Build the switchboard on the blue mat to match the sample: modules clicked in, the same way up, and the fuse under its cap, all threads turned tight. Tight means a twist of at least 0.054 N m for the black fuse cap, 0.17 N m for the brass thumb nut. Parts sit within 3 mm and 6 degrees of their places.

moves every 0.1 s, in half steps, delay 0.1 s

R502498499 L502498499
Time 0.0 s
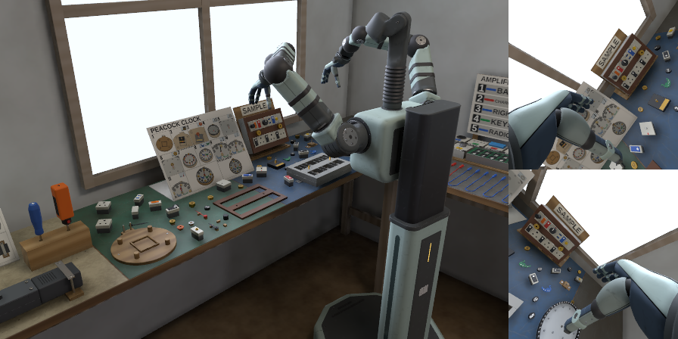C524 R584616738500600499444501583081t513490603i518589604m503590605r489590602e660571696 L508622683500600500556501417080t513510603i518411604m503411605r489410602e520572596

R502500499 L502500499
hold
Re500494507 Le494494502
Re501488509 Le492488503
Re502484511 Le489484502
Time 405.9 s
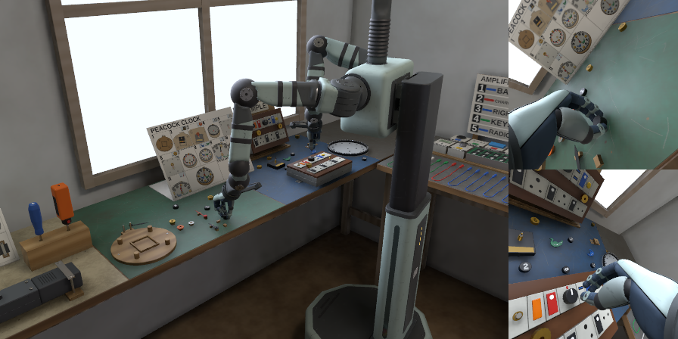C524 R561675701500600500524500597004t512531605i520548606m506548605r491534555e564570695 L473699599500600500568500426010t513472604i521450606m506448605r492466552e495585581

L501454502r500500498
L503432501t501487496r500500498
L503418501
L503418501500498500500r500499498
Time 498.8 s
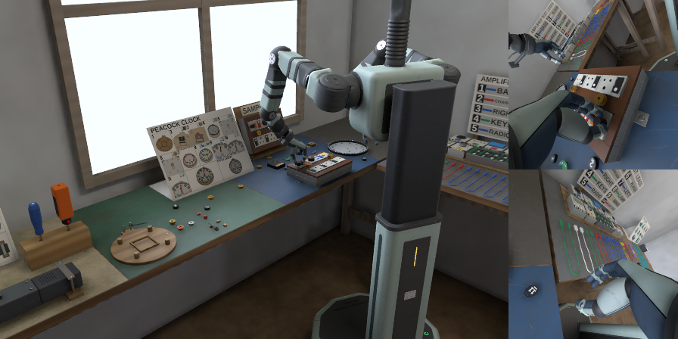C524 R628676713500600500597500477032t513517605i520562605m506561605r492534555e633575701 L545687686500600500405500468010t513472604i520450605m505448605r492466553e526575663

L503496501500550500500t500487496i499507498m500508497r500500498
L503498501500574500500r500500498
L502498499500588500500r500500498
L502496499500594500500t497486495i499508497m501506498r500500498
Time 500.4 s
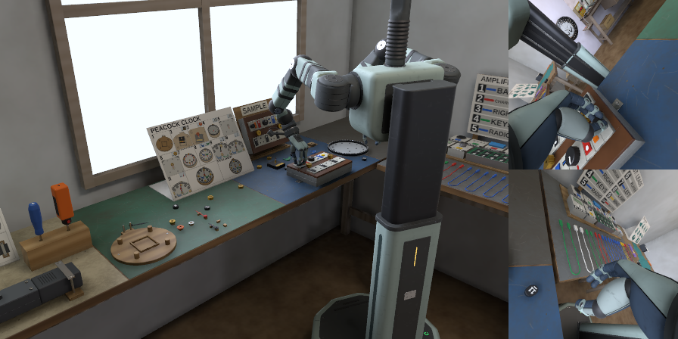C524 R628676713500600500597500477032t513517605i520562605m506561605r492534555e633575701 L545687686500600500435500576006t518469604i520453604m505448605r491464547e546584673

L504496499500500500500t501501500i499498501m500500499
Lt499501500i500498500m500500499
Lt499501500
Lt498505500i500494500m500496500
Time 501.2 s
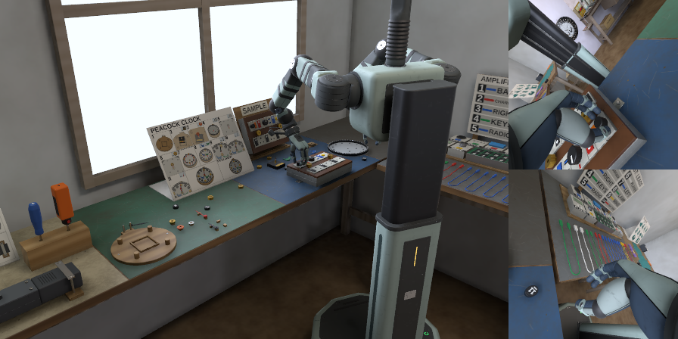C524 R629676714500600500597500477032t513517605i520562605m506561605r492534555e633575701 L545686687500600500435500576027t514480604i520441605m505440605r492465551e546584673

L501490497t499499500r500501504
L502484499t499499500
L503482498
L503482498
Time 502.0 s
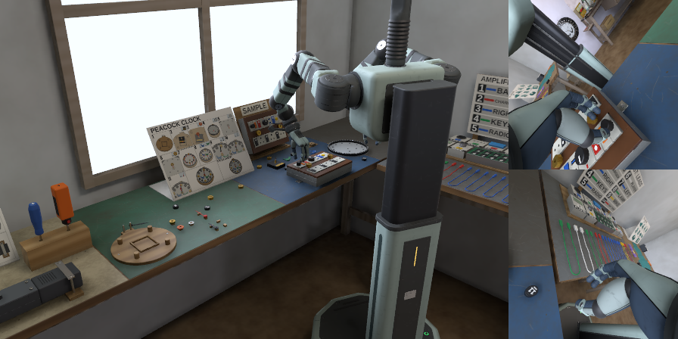C524 R629676714500600500597500477032t513517605i520562605m506561605r492534555e633575701 L545682687500600500435500576026t513480605i520441605m505441605r492466555e547580673

Lt500498500i500501500m500502500
Lt500495500i500505500m500506500
Lt500492500i500508500
Lt499495500i500505500m500506500
Lt500496500i500505500m500506500
Lt500499500i500501500m500501500
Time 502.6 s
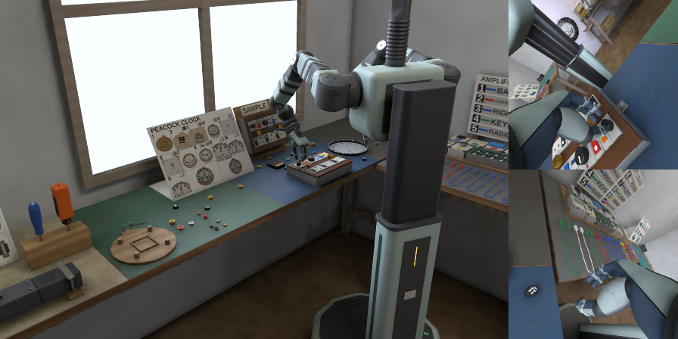C524 R629676714500600500597500477032t513517605i520562605m506561605r492534555e633575701 L545682687500600500435500576012t513473605i520448605m505448606r492466555e547580673

Lt501493498i500504499m500503498r500500499
Lt500499500i500501500m500502500r500500501
Lt500498500i500501500m500502500r500500501
Lt500491497i499504499m500504498r500500499
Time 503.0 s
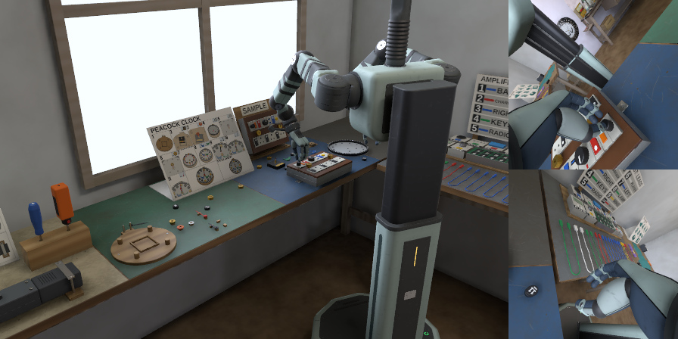C524 R629676714500600500597500477032t513517605i520562605m506561605r492534555e633575701 L545682687500600500435500576006t513470604i520451605m505452605r492467555e547580673

Lt499500500i500501500m501500500r500499500
L502502499t500497499i500501499m500502499
L502508499t501493497i499504498m500504498r500500498
L502514496t500503501i500499501m500499501r500501500
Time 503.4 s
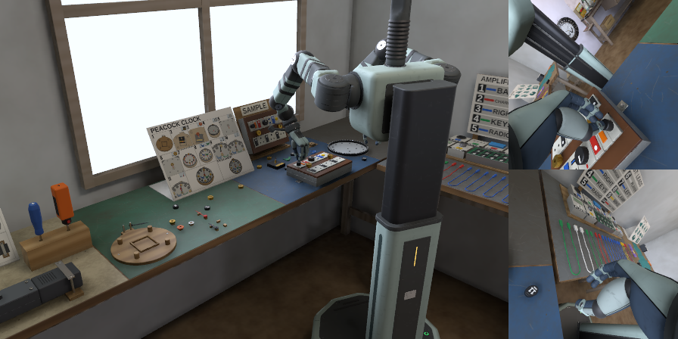C524 R629676713500600500597500477032t513517605i520562605m506561605r492534555e633575701 L546683687500600500435500576000t513465603i519454604m505455604r492466555e547581673

L502516496t500500501i500499500m500500501
L501514497t500500501i500499500r500500498
L501516497t500496499i500503499m500502499
Lt500495498i500504499m500503499
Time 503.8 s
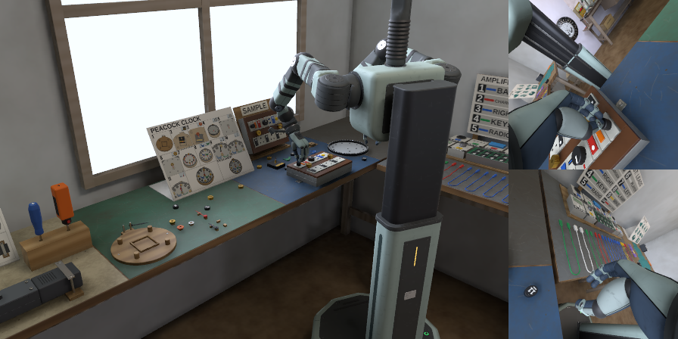C524 R629676713500600500597500477032t513517605i520562605m506561605r492534555e632575701 L545684687500600501436499576000t514463602i519453604m505455604r492466554e547582673

L503518498t500497498m500502499r500500498
Lt500501500i500501500m500500501r500500498
L502516496r500500498
Lt499499501i499502500m500500501r500499498
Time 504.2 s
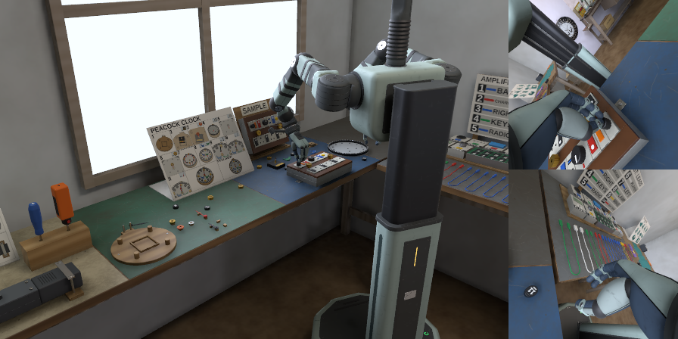C524 R629676713500600500597500477032t513517605i520562605m506561605r492534555e632575701 L545684687499600500436499576000t514463602i520453605m505456603r492466550e547583673

Lt500498500i499502499
L502514496t500497499i499503499m500501500
L502502496r500499498
L502484499500496500500t500499500i499502499m500500501
L500448507500484500500t499507502i500495501m500492502r500500501
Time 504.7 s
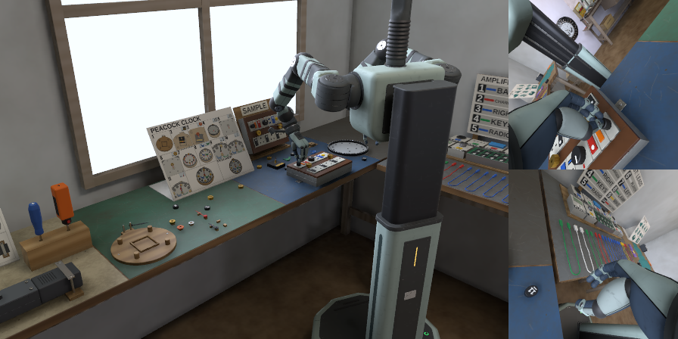C524 R628676714500600500597500477032t513517605i520562605m506561605r492534555e633575701 L545683687500600500435499576000t514463602i519454604m505456604r491465548e547582673

L498412518500470500500t499522503i501484502m500479502r500501504
L497396531500454500500t499532502i501474501m500471501r500502507
L493400543500438500500t500527501i500479500
L491430557500422500500i500485499m500487499
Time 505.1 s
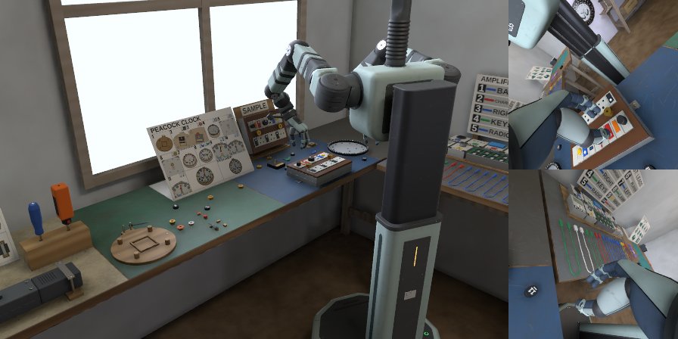C524 R629676713500600500597500477032t513517605i520562605m506561605r492534555e633575701 L545664694499600500414499551048t513490605i520431606m505429606r492467554e539567667

L489466566500412500500
L491506567502408499500
L493534563502412499500i500499500
L494542548500432500500
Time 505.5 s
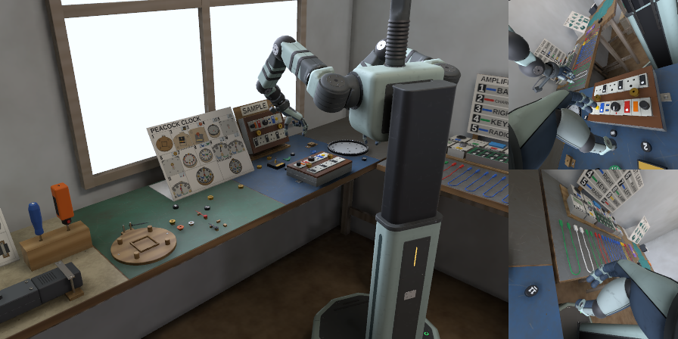C524 R628676713500600500597500477032t513517605i520562605m506561605r492534555e633575701 L542664709500600500402500482060t513497605i520424605m505424605r492467555e528567662

L497534531500454500500
L500518514500478500500
hold
L502500499501498502500
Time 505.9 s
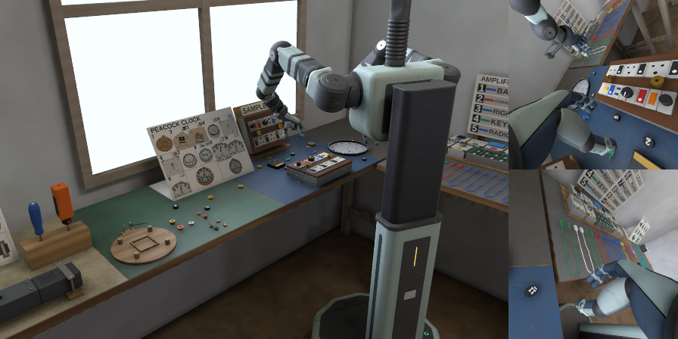C524 R628676713500600500597500477032t513517605i520562605m506561605r492534555e633575701 L541667713500600499405500468060t513497605i520424605m505424605r492467555e527570662

hold
hold
hold
hold
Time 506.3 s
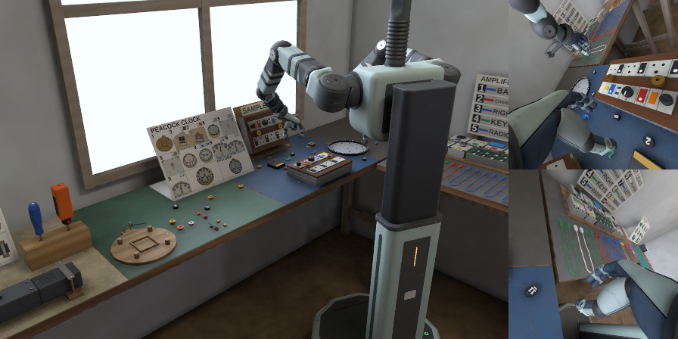C524 R628676713500600500597500477032t513517605i520562605m506561605r492534555e633575701 L541667713500600500406500467060t513497605i520424605m505424605r492467555e527570662

hold
hold
hold
hold
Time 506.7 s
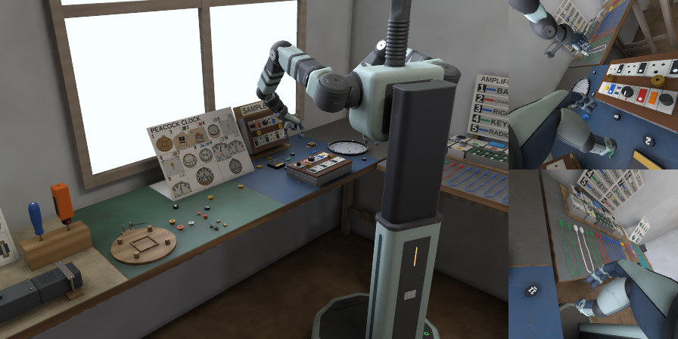C524 R628676713500600500597500477032t513517605i520562605m506561605r492534555e633575701 L541667713500600500406500467060t513497605i520424605m505424605r492467555e527570662

hold
hold
hold
hold
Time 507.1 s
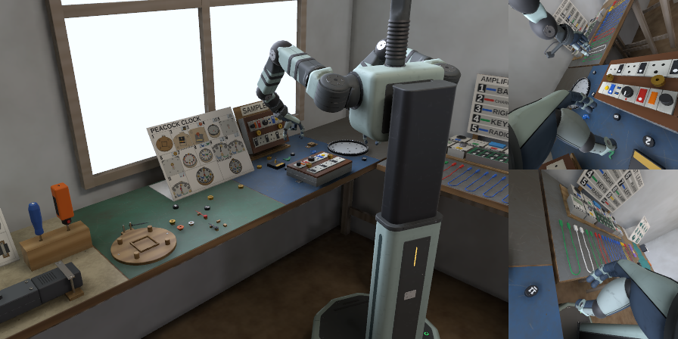C524 R628676713500600500597500477032t513517605i520562605m506561605r492534555e633575701 L541667713500600500406500467060t513497605i520424605m505424605r492467555e527570662

done
